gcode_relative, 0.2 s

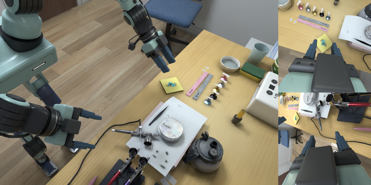R 457 -13 118, 35 58 -74, 42 -80 -43, 70. L 469 378 106, 69 11 -72, 16 -99 0, 50. Camera 709 -184 645, -35 54 -77, 80 60 6

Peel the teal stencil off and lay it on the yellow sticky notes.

T2 G91 G1 X-1.4 Y-0.3 Z1.4
